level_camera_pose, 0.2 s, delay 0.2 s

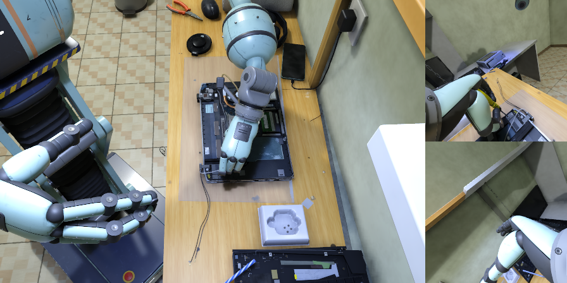R -104 322 183, 69 32 65, 67 8 -74, 96, tips 15 -12 123, 21 106 124, 4 106 125, -13 107 122. L 33 735 416, -20 98 -8, 20 12 97, 6, tips 17 -32 106, 18 -63 108, 6 -43 74, -10 -40 66. Camera 814, 1 84 55, 100 -1 0
R474580296569532565567508426096t500500500i500500500m500500500r500500500 L508684354480598492520512597006t500500500i500500500m500500500r500500500

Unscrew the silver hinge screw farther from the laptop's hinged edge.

L508683353478598501559512580006m500500501
